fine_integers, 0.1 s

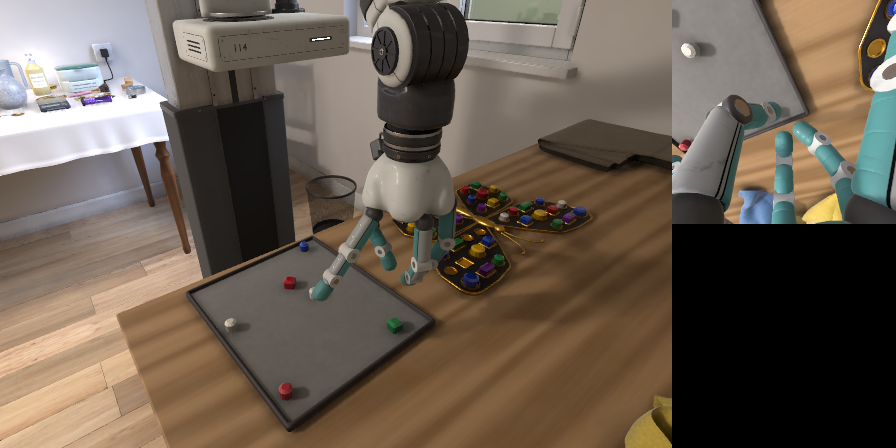R 654 -86 81, 0 0 -100, 97 23 0, 19, tips 0 -17 147, 113 -36 129, 10 14 147, -10 14 147, -111 -36 131. Camera 931 -385 385, -70 50 -52, 59 81 -2
65378,-8642,8103,-19469,-24650,-90,1866,0,-1749,14682,11279,-3616,12938,1007,1405,14651,-1005,1397,14653,-11096,-3586,13102

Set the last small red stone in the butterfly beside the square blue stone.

65975,-14184,8044,-18879,-25127,43,1898,0,-1711,14687,11316,-3619,12915,974,1363,14640,-1034,1439,14672,-11323,-3651,12875
